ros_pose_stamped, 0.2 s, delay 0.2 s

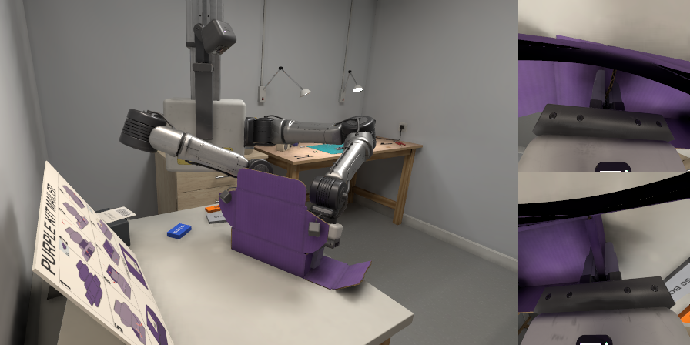R 465 139 31, 25 -19 -95, -62 -78 0, 9. L 599 300 20, 24 -19 -95, -62 -79 0, 3. Base. Camera 1232 89 437, -95 10 -29, 9 99 4
right_pose: {position: {x: 0.4645, y: 0.1387, z: 0.0308}, orientation: {x: 0.932, y: -0.325, z: 0.151, w: 0.052}}
right_gripper: {position: 0.0089}
left_pose: {position: {x: 0.5988, y: 0.2998, z: 0.0202}, orientation: {x: 0.933, y: -0.324, z: 0.146, w: 0.051}}
left_gripper: {position: 0.0025}
base: {forward: 0.0000, left: 0.0000, turn_left: 0.000}

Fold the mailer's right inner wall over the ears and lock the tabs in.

right_pose: {position: {x: 0.4617, y: 0.1388, z: 0.0322}, orientation: {x: 0.932, y: -0.325, z: 0.150, w: 0.055}}
right_gripper: {position: 0.0199}
left_pose: {position: {x: 0.5966, y: 0.2995, z: 0.0182}, orientation: {x: 0.934, y: -0.323, z: 0.146, w: 0.052}}
left_gripper: {position: 0.0001}
base: {forward: -0.0001, left: 0.0001, turn_left: 0.000}
